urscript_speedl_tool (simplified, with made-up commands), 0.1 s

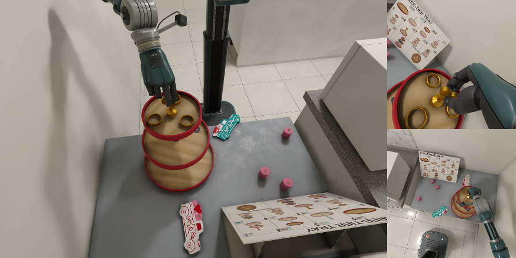R -83 435 419, 2 100 -8, 37 -8 -93, 6, tips 15 36 125, 23 57 125, 7 57 126, -10 43 56, -22 42 51. Base. Camera 1579, -2 81 58, 100 3 0

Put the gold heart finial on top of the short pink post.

speedl(in_tool([0.000, 0.000, 0.000, 0.05, -0.20, 1.70]), a=5)
rq_move(255)
set_thumb([0.000, 0.000, 0.000])
set_index([0.000, 0.000, 0.000])
set_middle([0.000, 0.000, 0.000])
set_ring([0.001, -0.002, 0.012])
set_little([0.000, 0.000, 0.000])
set_base([0.000, 0.000, 0.00])
